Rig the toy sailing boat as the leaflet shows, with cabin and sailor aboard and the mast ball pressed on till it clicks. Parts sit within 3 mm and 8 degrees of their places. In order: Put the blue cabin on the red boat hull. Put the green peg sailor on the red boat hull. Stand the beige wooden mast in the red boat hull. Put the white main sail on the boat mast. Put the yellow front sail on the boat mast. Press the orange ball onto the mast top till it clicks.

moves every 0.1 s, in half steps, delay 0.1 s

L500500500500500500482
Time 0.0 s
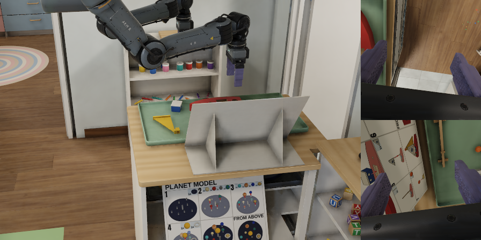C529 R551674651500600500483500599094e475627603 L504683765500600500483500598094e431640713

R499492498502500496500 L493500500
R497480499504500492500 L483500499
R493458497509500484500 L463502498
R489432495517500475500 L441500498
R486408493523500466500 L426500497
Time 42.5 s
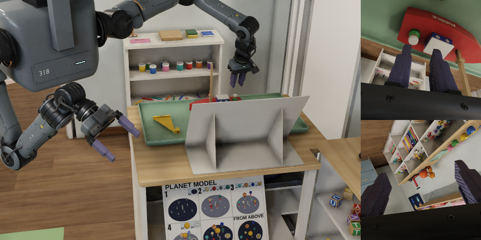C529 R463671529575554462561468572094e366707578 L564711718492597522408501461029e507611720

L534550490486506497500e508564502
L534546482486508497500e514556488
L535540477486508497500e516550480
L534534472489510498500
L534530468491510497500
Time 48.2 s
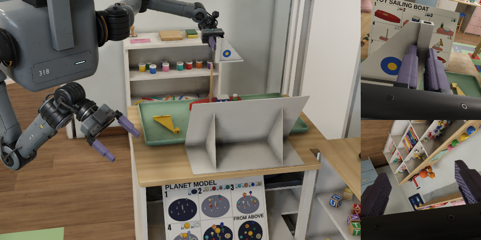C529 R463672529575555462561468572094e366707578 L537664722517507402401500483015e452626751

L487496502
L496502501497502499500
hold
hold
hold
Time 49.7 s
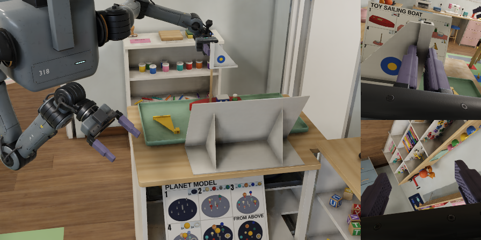C529 R463671529575554462561468572094e366707578 L534675722516500401401500484015e454631751

L502558499
L500562500
L500564500
L500566500
L502564499
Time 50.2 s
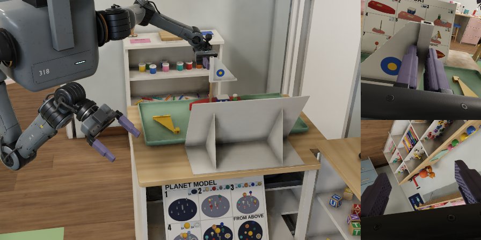C529 R463671529574554461561468572094e366707578 L535692722516500401401500484015e461639749

L500558500e512536489
L500546500
L498534501
L500520500
L502510499
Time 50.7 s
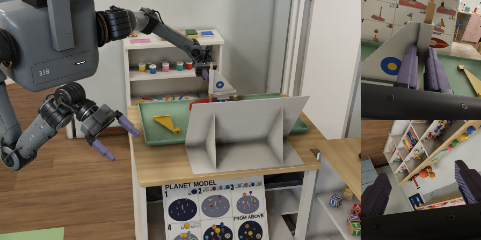C529 R463671529575554461561468572094e366707578 L534704722516500401401500484015e464646746

hold
hold
hold
L500500500500500500529
hold
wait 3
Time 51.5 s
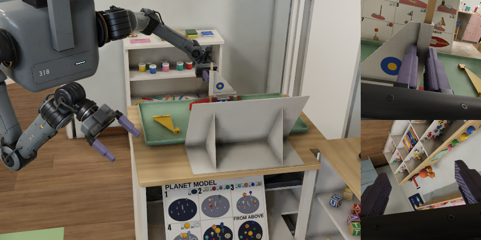C529 R463671529575554462561468572094e366707578 L535704722516500401401500484023e464646746

hold
hold
hold
L499500506
L498500511
L492502517503500501500
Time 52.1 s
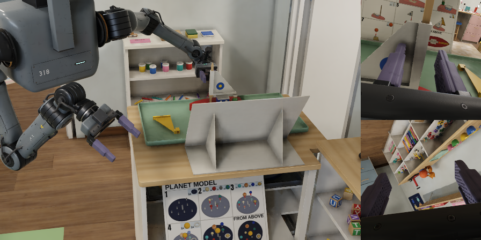C529 R463671529575554462561468572094e366707578 L535704723516500401401500484044e464646746

L483504521506500501500
L467510515517500503500
L448514501528500506500
L434518484538500506500
L430524463546500508500
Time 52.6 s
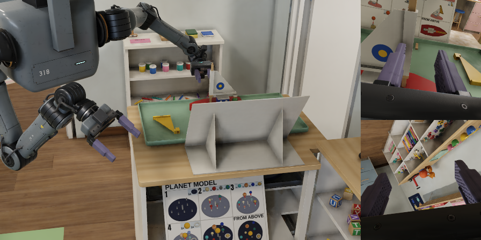C529 R463671529575554462561468572094e366707578 L525707725516517403401500484044e456634750

L437526446552500509500
L450526432552500509500
L462526424552500509500e496396491
L470526419552500509500e534390480
L475524416552500509500e559402470
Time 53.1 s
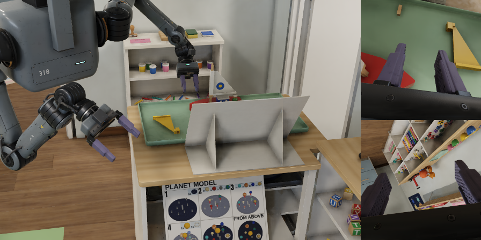C529 R463671529575554461561468572094e366707578 L511714708513562422401500483044e451606749

L475524416552500509500e559428470
L472524415552500509500e556458475
L472522418552500509500e564484477
L471520421552500509500e586506474
L474520421553500508500e615534467
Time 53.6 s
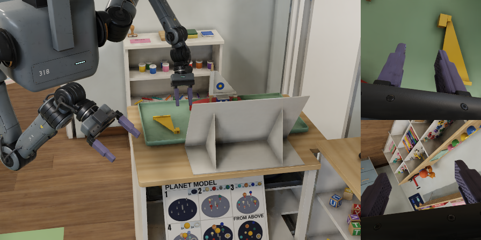C529 R463672529574555461561468572094e366707578 L503720685506592461401499483044e469596742

L476520427549500508500
L481520438540500507500
L487520456531500503500
L493520471520500501500
L497518488510498501500
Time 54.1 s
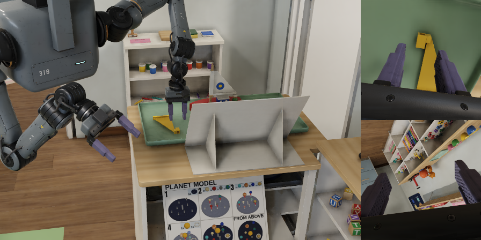C529 R463671529574554461561468572094e366707578 L498726668500600497401500483044e499614729

L499512496
L500508500503500501500
hold
hold
hold
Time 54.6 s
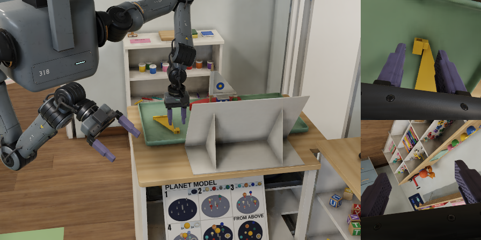C529 R463671529575554461561468572094e366707578 L497728667500600500402500483044e501616727

hold
L500508500
L500520500
L500532500
L500536500
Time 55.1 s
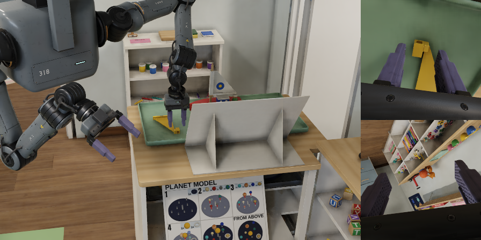C529 R463671529575554462561468572094e366707578 L498732667500600500402500483044e503618726

L500528500
L500516500
L500508500
L500502500498500501500
hold
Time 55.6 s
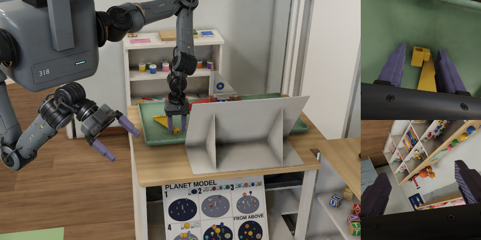C529 R463671529575554462561468572094e366707578 L498737667500600500402500483044e504620725

hold
L500500500500500500460
L500500500500500500460
L500500500500500500460
hold
L500500500500500500467
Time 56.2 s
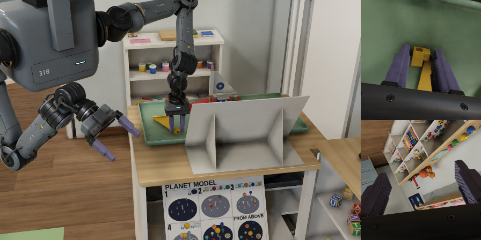C529 R463671529575554462561468572094e366707578 L498737667500600500402500483024e504620725

hold
hold
L500494500
L501484502499500498500
L506466506493500497500
L514450510486500497500
